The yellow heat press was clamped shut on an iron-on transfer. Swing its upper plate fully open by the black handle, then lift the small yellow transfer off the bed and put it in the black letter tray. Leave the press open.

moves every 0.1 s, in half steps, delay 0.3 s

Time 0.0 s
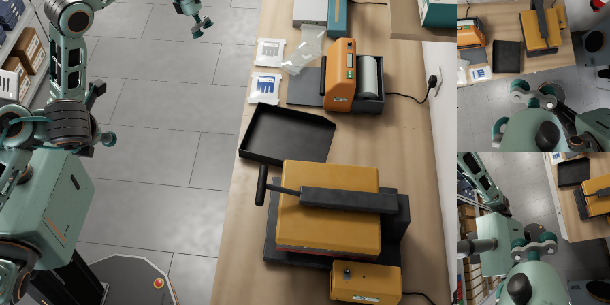C554 R416696404496587549599511488040e364686333 L465716510535591476446499416040e386685495

hold
L500508493497496501500
L501520484494488501500
L501534472490480501500
L502546463487472502500
L501556456485468502500e494494426
L501558456483466501500
L501558456482466503500
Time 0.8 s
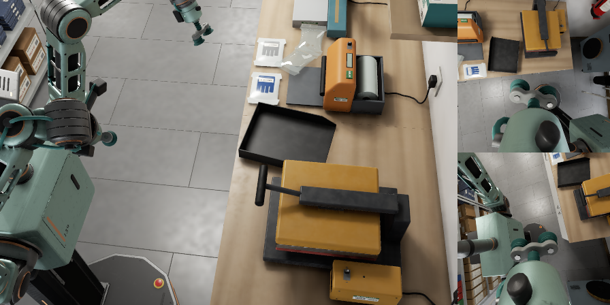C554 R416696404496587549599512488040e364686333 L466721506537590475454494411040e386684488

L500560458482466503500
L501560456482466503500
L502560454485466502500
L501558453485466502500
L501558453483466501500
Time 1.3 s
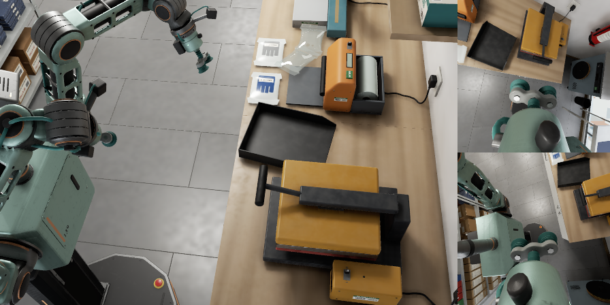C554 R416696404496587549599511488040e364686333 L466737495542586472483478404040e385684470

L501558456482466503500
L501558456482466503500
L501558456482466503500e489504472
L501560456482466503500e479498489
L500558455483468501500e479494499
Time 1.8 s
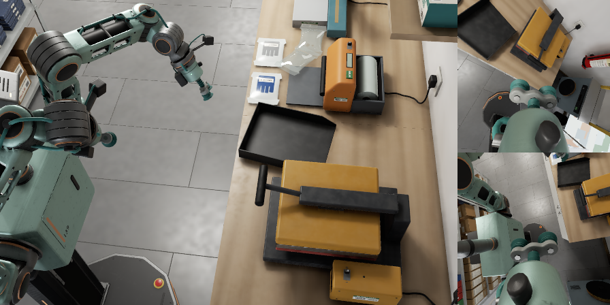C554 R416696403496587549599511488040e364686333 L466752483549583473513463408040e385687456

L500558455485466502500e484496499
L501558456485466502500e492498497
L501558456482466503500e502504489
L501558456482466503500e508508486
L502558454483466501500e510506492
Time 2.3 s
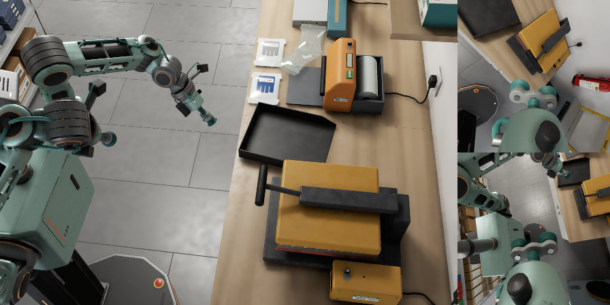C554 R416696404496587549599511488040e364686333 L467767471555580476540450423040e382686453

L501558453483466501500e513504498
L500558455482466503500e519504500
L501562456482466503500e529508499
L504564455483468501500e538514495
L511570455485468502500e553520498
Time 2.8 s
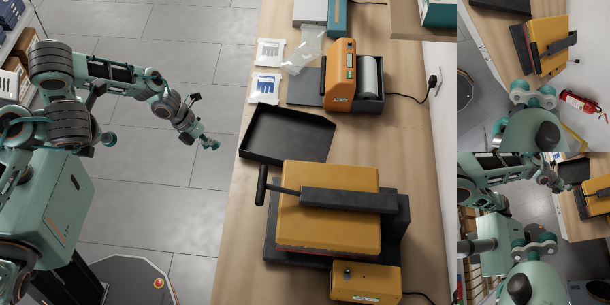C554 R416696403496587549599511488040e364686333 L467783459560578481561440448040e384688451

L517580457485470502500e572528502
L526586462487474502500e590536514
L532588468489480503500e602546525
L538582476492486502500e601554530
L541580483496490500500e591562512
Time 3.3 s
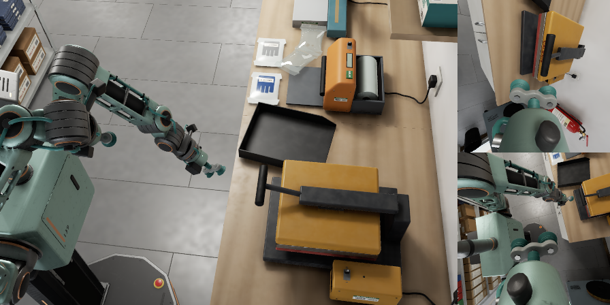C554 R416696403496587549599511488040e364686333 L470801448563577487573436476040e396692450

L535568489498494499500e568556493
L526552492
L517528496
L506512499
hold
